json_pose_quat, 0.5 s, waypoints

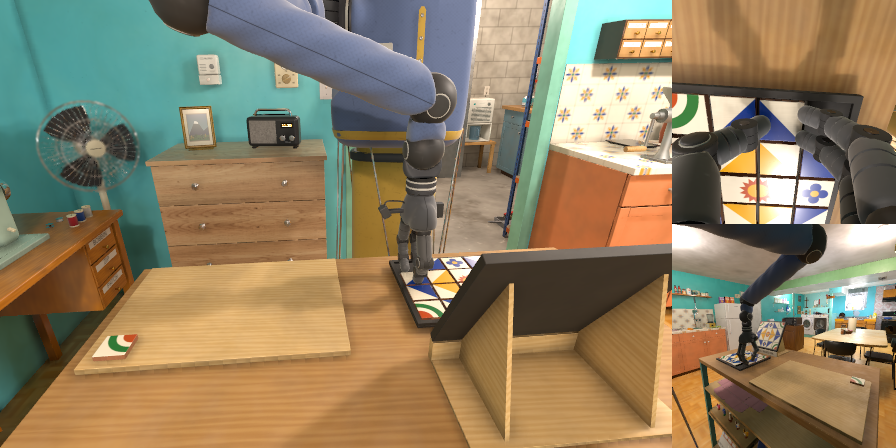R 519 55 893, 1 0 -100, -97 -24 -1, 28, tips 0 -27 176, 15 24 178, -15 24 178. Camera 1231 0 1296, -91 -15 -39, -16 99 -2
{"arm": {"position": [0.519, 0.055, 0.893], "rotation": [0.003, -0.788, 0.616, -0.001], "gripper": 0.028, "thumb": [0.000, -0.027, 0.176], "index": [0.015, 0.024, 0.178], "middle": [-0.015, 0.024, 0.178]}}

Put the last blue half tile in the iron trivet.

{"arm": {"position": [0.519, 0.055, 0.892], "rotation": [0.004, -0.788, 0.615, 0.000], "gripper": 0.037, "thumb": [0.000, -0.031, 0.176], "index": [0.015, 0.029, 0.178], "middle": [-0.015, 0.029, 0.178]}}
